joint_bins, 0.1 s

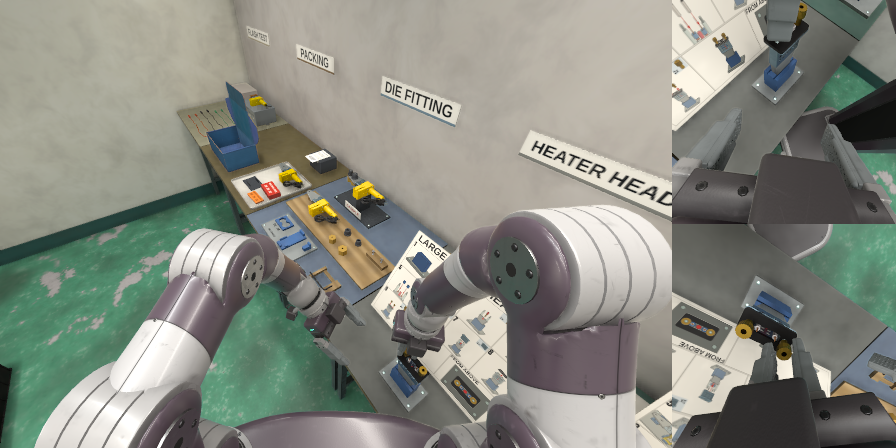R joints -7 0 26 134 3 19 -163, 287 -159 172, 1 2 -100, 23 97 2, 21. L joints -14 6 63 84 57 54 -147, 317 -32 151, -29 -63 -72, -91 42 0, 94. Torso joints 730. Base. Camera 24 1 811, 73 1 -69, 1 -100 0

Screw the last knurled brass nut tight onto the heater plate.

128 128 128 128 128 128 128 0 128 128 128 128 128 128 128 255 128 128 128 128
